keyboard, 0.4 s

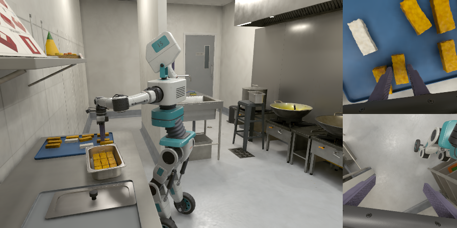R -14 132 2231, 0 100 0, -42 0 -91, 128. L -468 525 1485, 0 100 0, -16 0 99, 41. Base. Camera 555, 0 23 97, 100 1 0

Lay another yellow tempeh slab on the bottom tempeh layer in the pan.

L> x5
